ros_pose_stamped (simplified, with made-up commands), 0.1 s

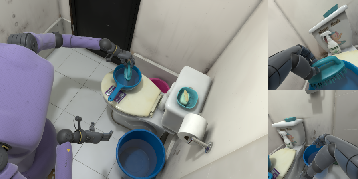R 570 -37 236, 34 67 -66, 89 -47 -1, 83, tips 17 -11 104, 26 92 106, 7 92 106. L 717 410 174, 38 -17 -91, -93 -4 -38, 9, tips 17 -26 105, 26 -51 106, 7 -51 106. Camera 558 -433 1310, 14 50 -85, 99 -1 16
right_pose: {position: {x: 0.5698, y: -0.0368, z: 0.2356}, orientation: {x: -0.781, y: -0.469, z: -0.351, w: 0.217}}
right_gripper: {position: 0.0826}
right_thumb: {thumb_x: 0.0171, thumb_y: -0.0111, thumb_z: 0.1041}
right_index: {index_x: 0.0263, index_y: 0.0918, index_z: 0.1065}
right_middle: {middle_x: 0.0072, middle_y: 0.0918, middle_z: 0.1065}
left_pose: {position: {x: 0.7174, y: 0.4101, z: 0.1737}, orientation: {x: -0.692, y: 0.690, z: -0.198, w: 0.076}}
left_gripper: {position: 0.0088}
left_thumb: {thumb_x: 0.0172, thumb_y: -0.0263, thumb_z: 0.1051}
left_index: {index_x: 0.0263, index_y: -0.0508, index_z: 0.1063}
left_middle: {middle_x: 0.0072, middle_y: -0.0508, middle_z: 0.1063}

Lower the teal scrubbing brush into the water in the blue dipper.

right_pose: {position: {x: 0.5697, y: -0.0370, z: 0.2357}, orientation: {x: -0.781, y: -0.469, z: -0.351, w: 0.217}}
right_thumb: {thumb_x: 0.0171, thumb_y: -0.0113, thumb_z: 0.1044}
right_index: {index_x: 0.0263, index_y: 0.0923, index_z: 0.1061}
right_middle: {middle_x: 0.0072, middle_y: 0.0923, middle_z: 0.1061}
left_pose: {position: {x: 0.7162, y: 0.4101, z: 0.1503}, orientation: {x: -0.692, y: 0.690, z: -0.198, w: 0.075}}
left_gripper: {position: 0.0000}
left_thumb: {thumb_x: 0.0210, thumb_y: -0.0577, thumb_z: 0.0900}
left_index: {index_x: 0.0263, index_y: -0.0295, index_z: 0.0938}
left_middle: {middle_x: 0.0072, middle_y: -0.0380, middle_z: 0.1004}
